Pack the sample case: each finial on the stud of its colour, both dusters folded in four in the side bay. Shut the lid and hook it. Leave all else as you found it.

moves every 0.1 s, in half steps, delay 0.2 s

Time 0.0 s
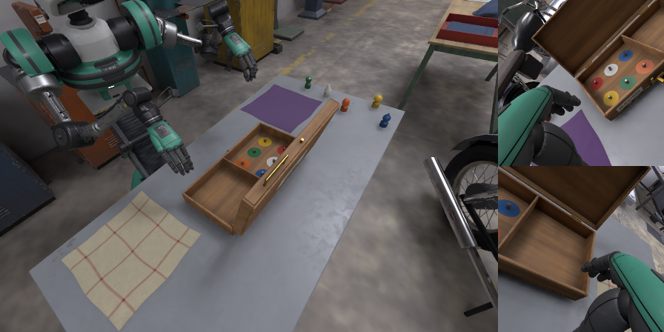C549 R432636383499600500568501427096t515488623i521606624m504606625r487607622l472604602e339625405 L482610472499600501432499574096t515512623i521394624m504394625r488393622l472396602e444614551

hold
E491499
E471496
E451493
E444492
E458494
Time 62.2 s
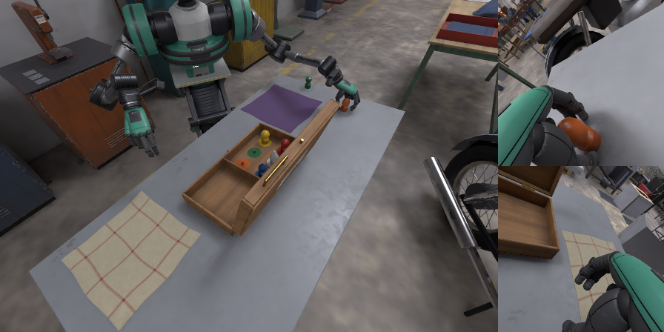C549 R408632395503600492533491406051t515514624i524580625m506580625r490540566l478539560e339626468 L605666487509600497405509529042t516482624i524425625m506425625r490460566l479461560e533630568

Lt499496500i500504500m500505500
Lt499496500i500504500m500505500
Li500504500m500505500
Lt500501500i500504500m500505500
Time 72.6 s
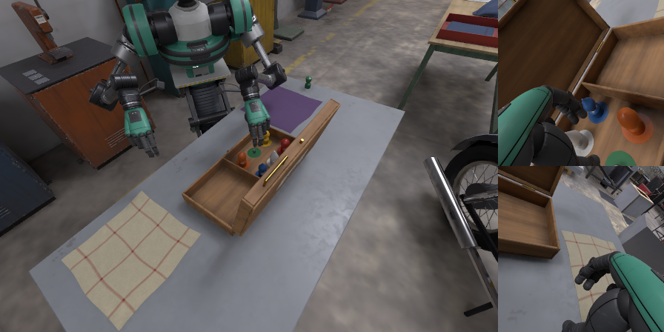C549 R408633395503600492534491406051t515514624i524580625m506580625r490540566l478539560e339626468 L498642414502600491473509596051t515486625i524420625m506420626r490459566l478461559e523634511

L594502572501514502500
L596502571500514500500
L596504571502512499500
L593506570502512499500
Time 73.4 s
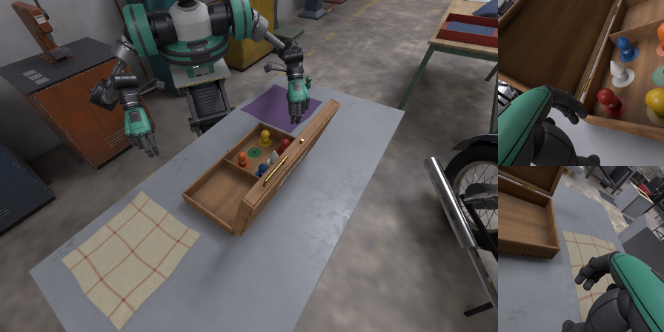C549 R408633395503600492534491406051t515514624i524580625m506580625r490540566l478539560e339626468 L537642443501600491492509599051t515486625i524420625m506420626r490459566l478461559e544624551

L566506551502512499500
L542502529
hold
L501500502
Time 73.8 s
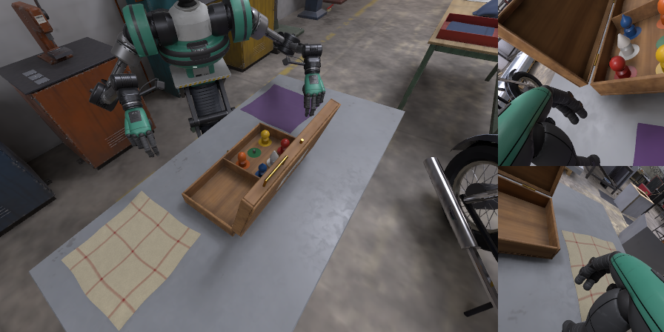C549 R408632395503600492534491406051t515514624i524580625m506580625r490540566l478539560e339626468 L553644456500600491501509600051t515486625i524420625m506420626r490459566l478461559e543621564

hold
L500500500
hold
B500500506
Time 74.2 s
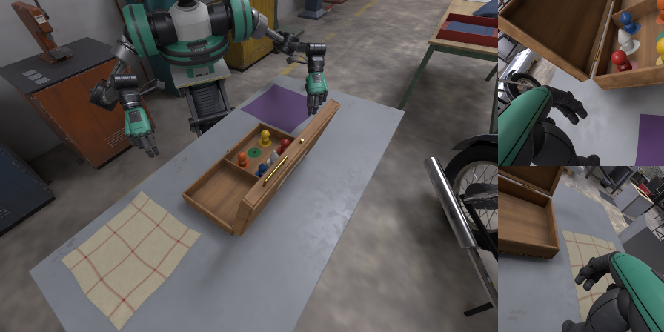C549 R408633395503600492533491406051t515514624i524580625m506580625r490540566l478539560e339626468 L555644457500600491502509600051t515486625i524420625m506420626r490459566l478461559e543621565

B499499518
B497498533
B496497546
B496496557
B495496566
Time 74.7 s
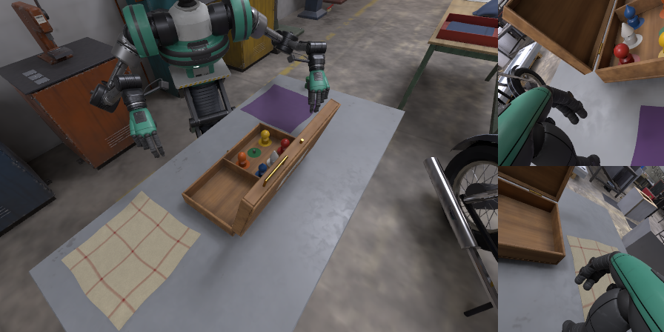C549 R415633394503600492538491408051t515514624i524580625m506580625r490540566l478539560e342626464 L558644463501600491497509600051t515486625i524420625m506420626r490459566l478461559e541621570

B495496573
B494495577
B494495578
B494495576
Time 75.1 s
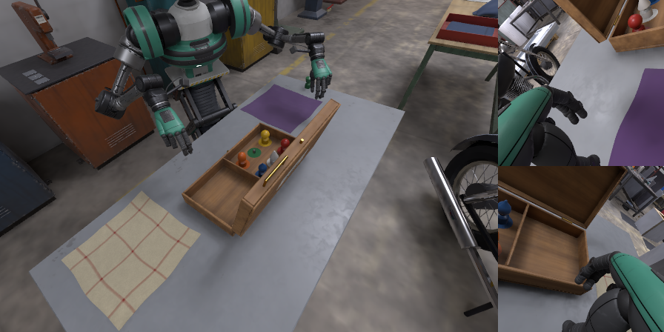C549 R438633395505600493554491416051t515514624i524580625m506580625r490540566l478539560e354626450 L567644490502600491479509597051t515486625i524420625m506420626r490459566l478461559e530621591

B495495571
B496496564
B496497554
B497498543
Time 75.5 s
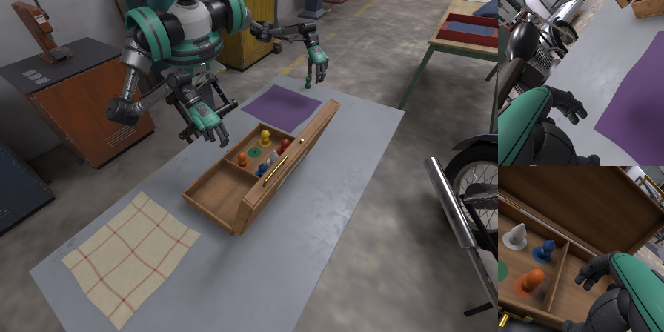C549 R466632402506600494571491430051t515514624i524580625m506580625r490540566l478539560e372626437 L570644522504600492458509590051t515486625i524420625m506420626r490459566l478461559e513621613

B498498529
B499499515
hold
hold
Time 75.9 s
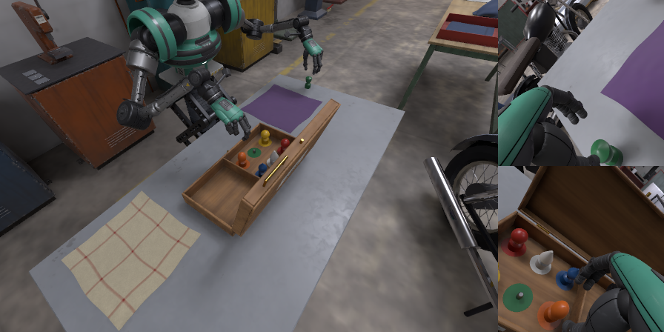C549 R481632409507600495580491440051t515514624i524580625m506580625r490540566l479539560e383626431 L570644542505600492447509584051t515486625i524420625m506420626r490459566l478461559e500621624

hold
hold
E496500
E476500
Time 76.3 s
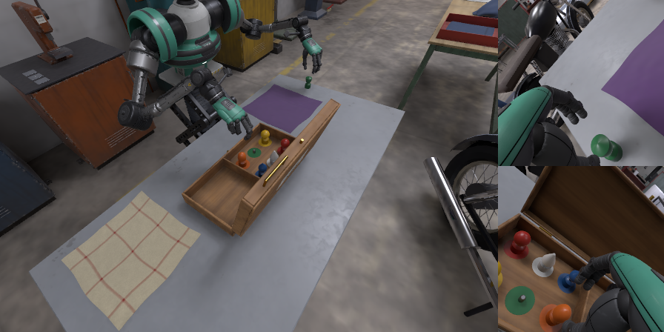C549 R482633409507600495580491441051t515514624i524580625m506580625r490540566l479539560e384626431 L569644542505600493446509584051t515486625i524420625m506420626r490459566l478461559e500621625

E445500
E413500
E394500
E393500
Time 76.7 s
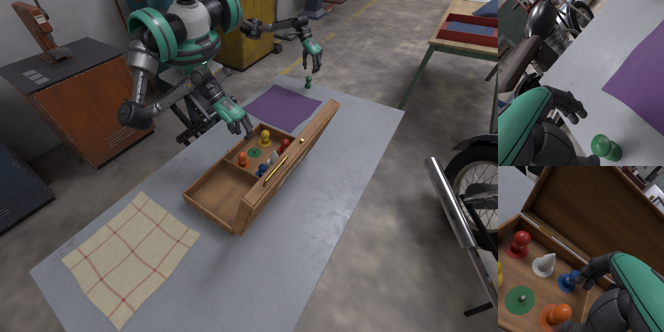C549 R482633409507600495580491441051t515514624i524580625m506580625r490540566l479539560e384626431 L569644542505600493446509584051t515486625i524420625m506420626r490459566l478461559e500621625

E414500
E446500
hold
hold
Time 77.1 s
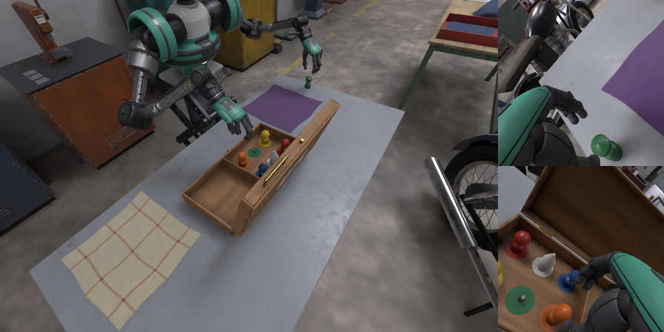C549 R482633409507600495580491441051t515514624i524580625m506580625r490540566l479539560e384626431 L569644542505600493446509584051t515486625i524420625m506420626r490459566l478461559e500621625

hold
hold
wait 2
R477500483500506500500 L504534499
R454500462500510500500 L508568497
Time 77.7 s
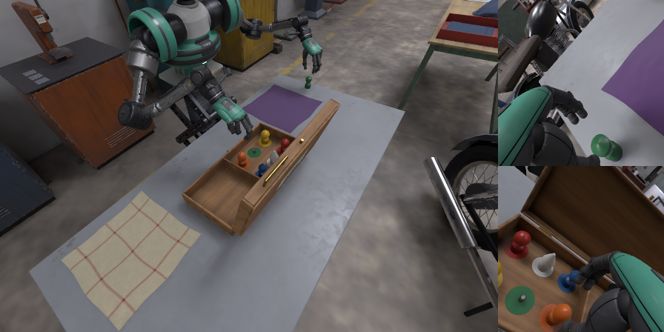C549 R482633409507600495580491441051t515514624i524580625m506580625r490540566l479539560e384626431 L569644542505600493446509584051t515486625i524420625m506420626r490459566l478461559e500621625

R434500447500512500500 L504584499
R428500442500512500500 L500578500
R424500440500514500500 L498564501
R424500440500514500500 L500546500t500497500i500503500m500503500
